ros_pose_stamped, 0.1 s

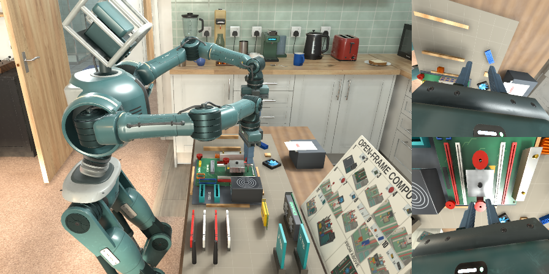R 511 8 90, 0 0 -100, -23 97 0, 24. L 554 268 167, 1 0 -100, 100 0 1, 38. Base. Camera 376 -1080 683, -2 91 -42, 100 2 0
right_pose: {position: {x: 0.5110, y: 0.0075, z: 0.0903}, orientation: {x: -0.114, y: 0.993, z: -0.001, w: 0.002}}
right_gripper: {position: 0.0240}
left_pose: {position: {x: 0.5541, y: 0.2682, z: 0.1666}, orientation: {x: 0.706, y: 0.708, z: 0.005, w: 0.003}}
left_gripper: {position: 0.0377}
base: {forward: 0.0000, left: 0.0000, turn_left: 0.000}

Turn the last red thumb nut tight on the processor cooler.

right_pose: {position: {x: 0.5119, y: 0.0060, z: 0.0903}, orientation: {x: 0.111, y: 0.994, z: -0.002, w: 0.002}}
right_gripper: {position: 0.0180}
left_pose: {position: {x: 0.5541, y: 0.2680, z: 0.1668}, orientation: {x: 0.706, y: 0.708, z: 0.005, w: 0.003}}
base: {forward: 0.0000, left: -0.0001, turn_left: 0.000}
